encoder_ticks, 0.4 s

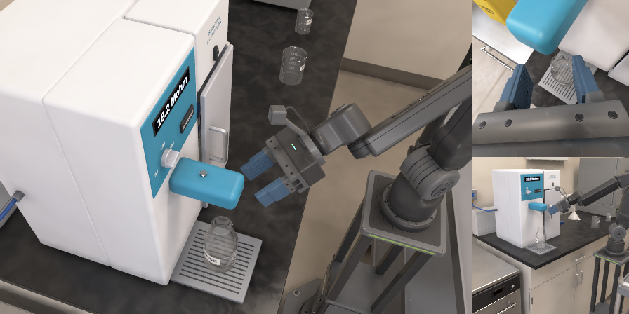R joints -40 -17 138 -37 -3 -139, 326 229 256, 65 58 -49, 63 -77 -8, 53. Camera 257 654 840, 16 -62 -77, -95 -30 5
1594,1858,3622,1628,2014,471,53

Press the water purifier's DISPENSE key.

1557,1816,3572,1489,2168,653,0
